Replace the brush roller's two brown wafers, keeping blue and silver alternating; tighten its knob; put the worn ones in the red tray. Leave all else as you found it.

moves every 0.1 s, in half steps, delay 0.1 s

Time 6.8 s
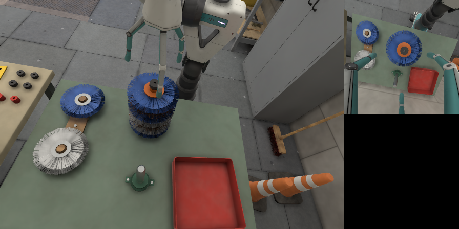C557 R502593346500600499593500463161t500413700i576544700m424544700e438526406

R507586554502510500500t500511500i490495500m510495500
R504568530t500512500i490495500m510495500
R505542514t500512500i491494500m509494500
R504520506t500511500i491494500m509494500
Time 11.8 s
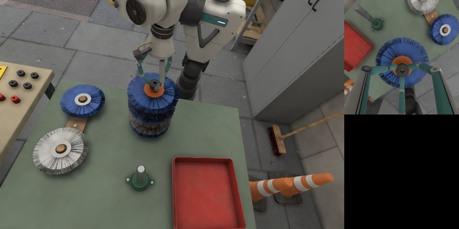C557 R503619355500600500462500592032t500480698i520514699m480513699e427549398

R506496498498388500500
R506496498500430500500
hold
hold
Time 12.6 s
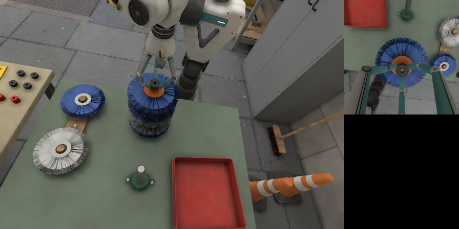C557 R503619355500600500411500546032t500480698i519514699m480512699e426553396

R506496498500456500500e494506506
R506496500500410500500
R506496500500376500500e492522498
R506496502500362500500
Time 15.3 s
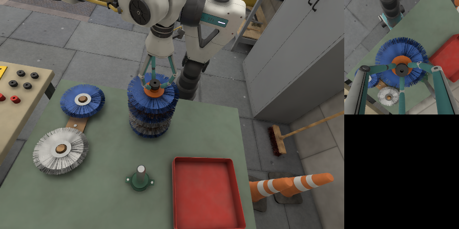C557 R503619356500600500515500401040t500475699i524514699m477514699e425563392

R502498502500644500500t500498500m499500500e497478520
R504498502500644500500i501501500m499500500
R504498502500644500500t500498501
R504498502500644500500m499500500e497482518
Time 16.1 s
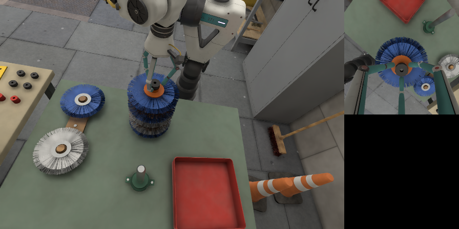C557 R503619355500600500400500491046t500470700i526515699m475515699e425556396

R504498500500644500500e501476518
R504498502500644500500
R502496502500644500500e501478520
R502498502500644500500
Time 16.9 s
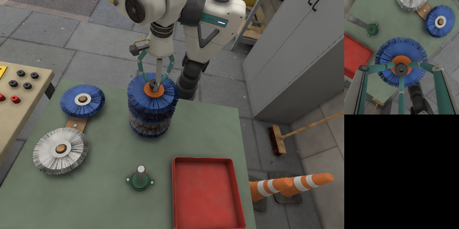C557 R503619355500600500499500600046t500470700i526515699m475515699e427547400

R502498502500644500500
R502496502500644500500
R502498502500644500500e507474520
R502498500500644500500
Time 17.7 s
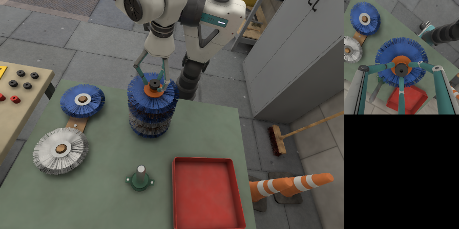C557 R503619355500600500600500496046t500470700i526515699m475515699e430537405

hold
hold
hold
R504496500t500503500i498499500m502499500
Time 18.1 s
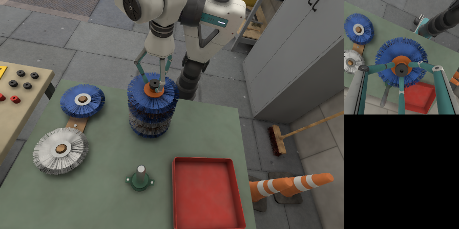C557 R503619356500600500598500480046t500470700i526515699m475515699e431536406

Rt500506500i496498500m504498500
hold
R502498502t500506500i496498500m504498500
R502500502t500501500i496498500m504498500
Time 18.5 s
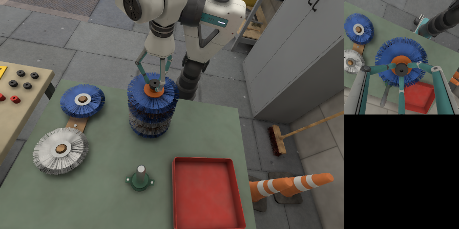C557 R503618355500600500598500480037t500476700i522513699m479513699e431536406

R502500502500492500500i496497500m504498500
R504500502500452502500t500505499i496497499m504497499
R502498502500406502500t500511497i490494497m510494497
R502498502500372500500t500516495i484490494m517491494e485534489
R502498500500356500500i484490494m519491493
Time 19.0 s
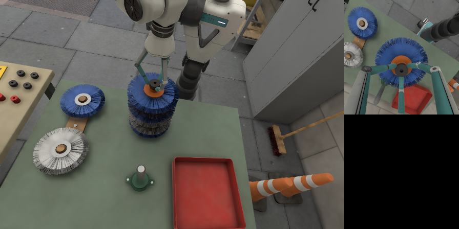C557 R503618356500600500600500502034t500477700i520512699m479511700e430538404

R504498500500352500500
R504496502500350500500e487534489
R504496502500350500500
R504496502500348500500
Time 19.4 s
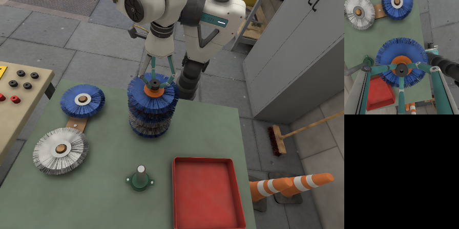C557 R503619355500600500566500575032t500478699i520511699m480511699e428543402

R504496502500348500500e486534491
R504496504500348500500
R504496504500350500500e488528495
R504496504500350500500
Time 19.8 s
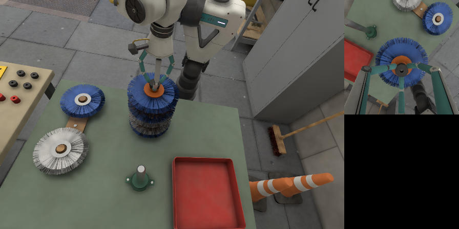C557 R503619355500600500485500599032t500478699i520511699m480511699e427548399

R504496504500350500500
R504496504500348500500e490530494
R502496504500348500500i483492495m517490494
R502496504500348500500
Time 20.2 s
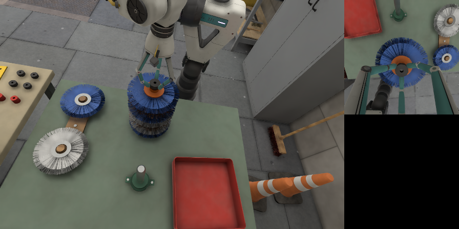C557 R503618355500600500416500554032t500478699i520511699m480512699e426552397

R502496504500350500500e492526496
R502496504500350500500
R502496504500350500500
R502498504500348502500e494528492
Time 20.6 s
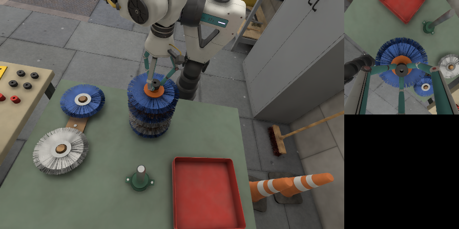C557 R503618355500600500404500471032t500478699i520511699m480511699e425556395

R500498502500348502500
R500496502500348502500e494526494
R500496502500350500500
R500496502500350500500e496522498
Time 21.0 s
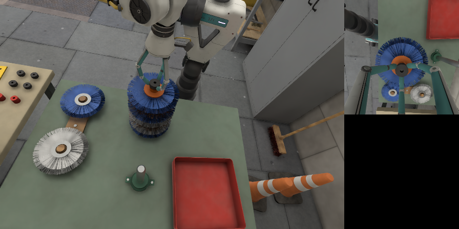C557 R503618355500600500460500408032t500478699i520512699m480512699e425561393

R502498502500350500500
R502496500500358502500
R502496500500396502500
hold
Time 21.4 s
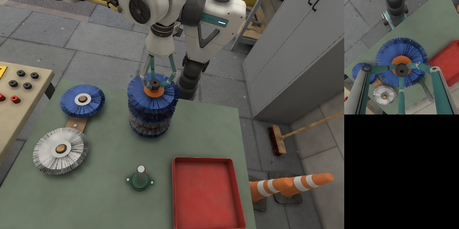C557 R503618356500600500543500409032t500479699i520512699m480512699e424564392

R502498500500478500500
hold
hold
hold
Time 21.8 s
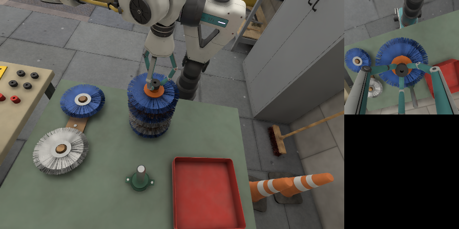C557 R503618356500600500564500423032t500479699i520512699m480512699e424566391

Rt500507498i491496497m509495497
Rt500501500i500500501m500500501
Rt500499500i501500500m499500500
R504498500500508500500t500498500i501501500m499501500
R504498500500548500500i501501499m498501499e497488512
R504498500500594500500t500498500i502502500m498501500
R502496502500630500500t500495500i504503500m497502500
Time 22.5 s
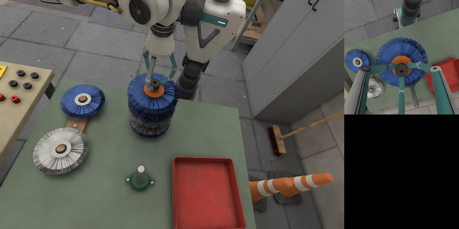C557 R503618355500600500558500419037t500476699i522513699m478513699e425566391

R502498502500644500500i503502500e497480518
R502498502500648500500i502501500m498501500
R504498502500650500500
R504498502500650500500e497480518
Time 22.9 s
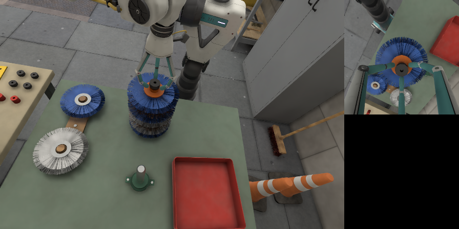C557 R503618355500600500485500401046t500471699i525515699m475515699e425562393

R504498502500650500500
R502498502500650500500e497476522
R502496502500652500500
R502498502500652500500
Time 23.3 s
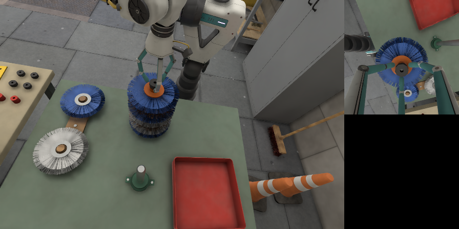C557 R503618355500600500416500446046t500471699i525515699m475515699e425558394

R504498502500652500500e499480518
R504498500500650500500
R504496500500650500500e501474520
R502498502500650502500
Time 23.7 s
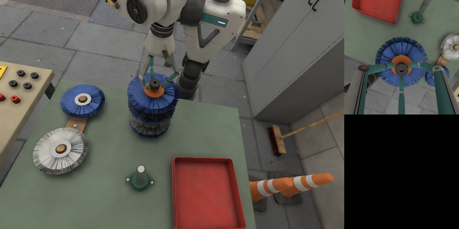C557 R503618355500600500404500530046t500471699i525515699m475515699e425554397

R502498502500650502500
R504498502500650500500e501474522
R504498502498650500500
R502496502498652500500
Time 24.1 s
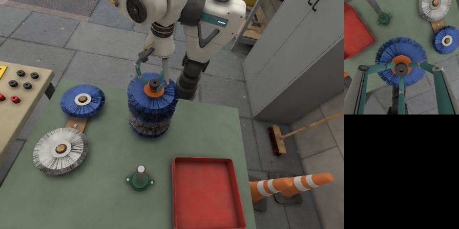C557 R503618355500600500460500592046t500471699i525515699m475515699e426549399

R502498502500652500500
R502498500500652500500e505476518
R502498500500650500500
R504496502500650500500e509470520
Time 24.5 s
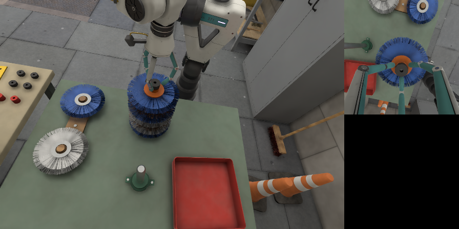C557 R503618355500600500544500590046t500471699i525515699m475515699e427545401

R504498502500650500500
R504498502500650500500e509470520
R502498502500642500500
R502498502500604500500
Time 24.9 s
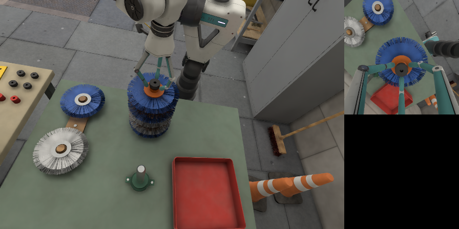C557 R503618355500600500597500526046t500471699i526515699m475515699e429539404

R502498502
hold
hold
hold
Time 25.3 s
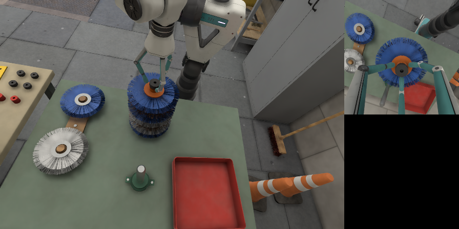C557 R503618355500600500598500481046t500471699i526515699m475515699e430536405

hold
Rt500504500i496497500m504498500
R504496502
Rt500504500i496497500m504498500
R504498502t500504500i496498500m504498500
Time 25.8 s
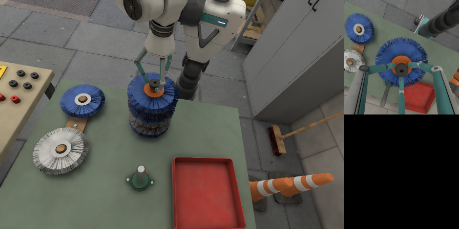C557 R503618355500600500598500481039t500474699i523513699m477513699e430536405

R502500500t500504500i496498500m504498500
R502500500500492500500t500499500i499500500m499500500
R502500500500452500500t500504499i493496498m506496498e492514500
R502498502500408500500t500509497i487492495m513493496
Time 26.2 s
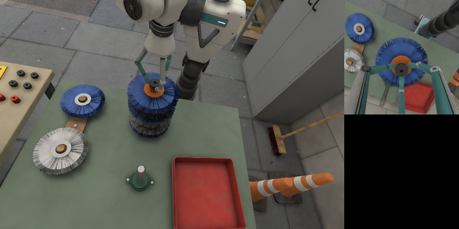C557 R503618355500600500599500483036t500476699i521513700m478512700e430536405

R502498502500372500500m513494496
R502498500500356500500i489492496e483536489
R502496500500352500500t500509498
R504496502500350502500
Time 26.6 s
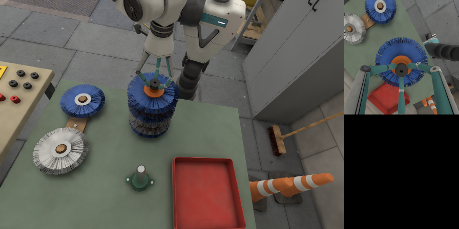C557 R503618355500600500586500551033t500477699i520512699m480511699e429541403

R504498502500350502500i488491496m513494496e485532489
R504498502500348500500t500510497
R504496502500348500500m514494496
R504496502500350500500i487491496e486532493
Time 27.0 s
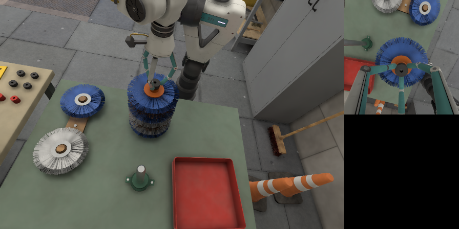C557 R503618355500600500518500598033t500477699i520511699m480511699e427545401

R504496502500350500500t500512497i485491495m515493495
R504496502500350500500t500512497i484490495m516492495
R504498502500348500500t500513497m517492495e490530494
R502496502500348500500
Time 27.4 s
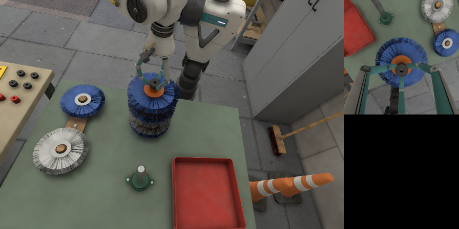C557 R503618355500600500437500578033t500477699i520511699m480511699e426550398

R504496502500348500500
R502498502500350500500e490532494
R502498502500350500500i483489494
R502496502500350500500e490526497
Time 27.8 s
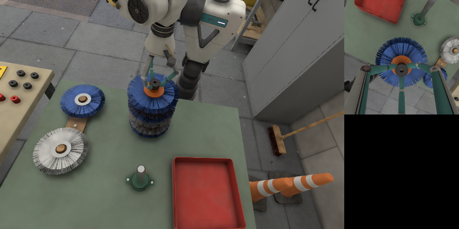C557 R503618355500600500400500503033t500477699i520511699m480511699e425555396

R502498502500348500500
R502498502500348500500e494526496
R502498502500348500500
R502498502500350500500e492526498
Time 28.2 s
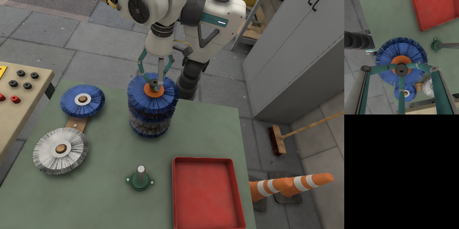C557 R503618355500600500433500426033t500477699i520511699m481511699e425559394

R502498502500350500500
R502496502500350500500
R502498502500348502500e494526494
R502498502500356502500
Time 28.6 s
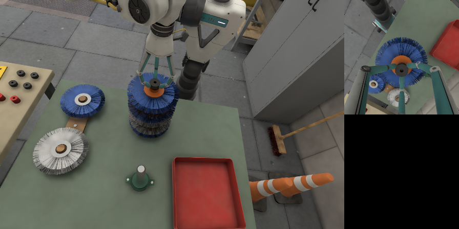C557 R503618355500600500512500401033t500478699i520511699m481512699e424563392

R502498502500396502500
Ri482490494m516490494
R502498500500478500500
hold
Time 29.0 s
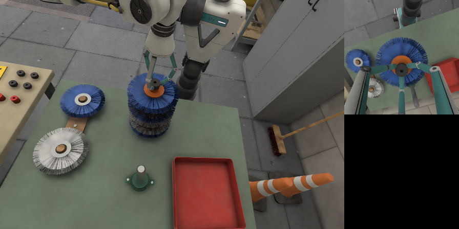C557 R503618355500600500563500422033t500478699i520512699m481512699e425565390

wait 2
Rt500506498i491495497m508495497
Rt500501500i499500500m500500501
Rt500499500i501500500m499500500
R502498502500508500500t500499500i501501500m499501500
R504498502500548500500t500498500i501501500m498501500
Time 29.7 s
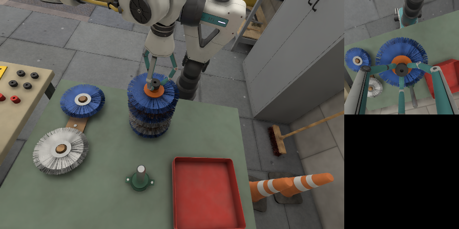C557 R503618355500600500564500423036t500476699i522513699m479512700e425566390

R504498502500594500500t500497500i502501500m498501500e497484514
R504498502500630500500t500496500i503502500m497502500
R504498502500644500500
R502498502500648500500m498501500e495480520
